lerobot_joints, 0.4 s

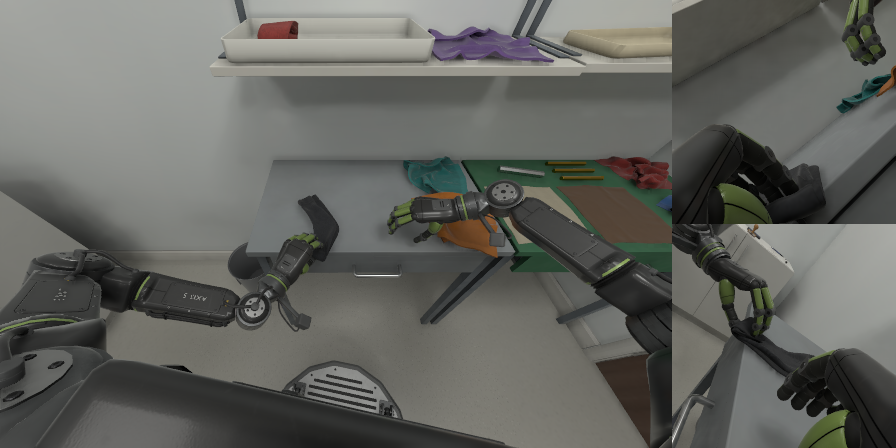R joints 61 45 -68 85 124 -59 -71, 484 -104 831, 0 37 -93, 0 93 37, 62, tips 15 8 124, 21 85 126, 4 85 125, -13 86 121, -28 88 109. L joints 47 56 -104 125 -56 -65 111, 422 127 779, 70 -23 -68, -64 22 -73, 16, tips 15 -32 124, 21 -62 126, 4 -63 125, -13 -61 122, -27 -63 109. Torso joints 337. Base. Head 10 50. Camera 98 13 1301, 63 11 -77, 17 -98 0
{"right_j1.pos": 61.0, "right_j2.pos": 45.3, "right_j3.pos": -68.1, "right_j4.pos": 85.3, "right_j5.pos": 123.8, "right_j6.pos": -58.6, "right_j7.pos": -70.6, "right_grip.pos": 64, "right_thumb_x.pos": 15.2, "right_thumb_y.pos": 8.2, "right_thumb_z.pos": 124.5, "right_index_x.pos": 21.1, "right_index_y.pos": 84.9, "right_index_z.pos": 125.6, "right_middle_x.pos": 3.6, "right_middle_y.pos": 84.9, "right_middle_z.pos": 125.2, "right_ring_x.pos": -12.7, "right_ring_y.pos": 85.5, "right_ring_z.pos": 121.3, "right_little_x.pos": -28.0, "right_little_y.pos": 87.9, "right_little_z.pos": 109.4, "left_j1.pos": 47.4, "left_j2.pos": 55.8, "left_j3.pos": -104.4, "left_j4.pos": 125.1, "left_j5.pos": -56.0, "left_j6.pos": -64.7, "left_j7.pos": 111.1, "left_grip.pos": 17, "left_thumb_x.pos": 15.5, "left_thumb_y.pos": -31.6, "left_thumb_z.pos": 124.4, "left_index_x.pos": 21.0, "left_index_y.pos": -62.3, "left_index_z.pos": 125.5, "left_middle_x.pos": 4.0, "left_middle_y.pos": -62.8, "left_middle_z.pos": 125.4, "left_ring_x.pos": -12.8, "left_ring_y.pos": -61.4, "left_ring_z.pos": 121.6, "left_little_x.pos": -27.2, "left_little_y.pos": -63.2, "left_little_z.pos": 109.4, "t1.pos": 337.0, "forward.pos": 0.0, "left.pos": 0.0, "turn_left.pos": 0.0, "pan.pos": 10.0, "tilt.pos": 49.9}

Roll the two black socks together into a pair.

{"right_j1.pos": 61.1, "right_j2.pos": 45.3, "right_j3.pos": -68.1, "right_j4.pos": 85.3, "right_j5.pos": 123.8, "right_j6.pos": -58.6, "right_j7.pos": -70.6, "right_grip.pos": 64, "right_thumb_x.pos": 15.2, "right_thumb_y.pos": 8.0, "right_thumb_z.pos": 124.5, "right_index_x.pos": 21.0, "right_index_y.pos": 84.4, "right_index_z.pos": 125.6, "right_middle_x.pos": 3.6, "right_middle_y.pos": 84.4, "right_middle_z.pos": 125.2, "right_ring_x.pos": -12.6, "right_ring_y.pos": 85.0, "right_ring_z.pos": 121.3, "right_little_x.pos": -27.9, "right_little_y.pos": 87.9, "right_little_z.pos": 109.4, "left_j1.pos": 49.8, "left_j2.pos": 56.5, "left_j3.pos": -103.5, "left_j4.pos": 127.7, "left_j5.pos": -47.9, "left_j6.pos": -63.0, "left_j7.pos": 106.8, "left_grip.pos": 0, "left_thumb_x.pos": 16.1, "left_thumb_y.pos": -41.7, "left_thumb_z.pos": 121.7, "left_index_x.pos": 21.0, "left_index_y.pos": -55.5, "left_index_z.pos": 123.4, "left_middle_x.pos": 3.9, "left_middle_y.pos": -60.3, "left_middle_z.pos": 124.2, "left_ring_x.pos": -12.8, "left_ring_y.pos": -57.4, "left_ring_z.pos": 121.6, "left_little_x.pos": -27.3, "left_little_y.pos": -59.2, "left_little_z.pos": 109.4, "t1.pos": 337.0, "forward.pos": 0.1, "left.pos": 0.0, "turn_left.pos": 0.0, "pan.pos": 10.0, "tilt.pos": 49.9}
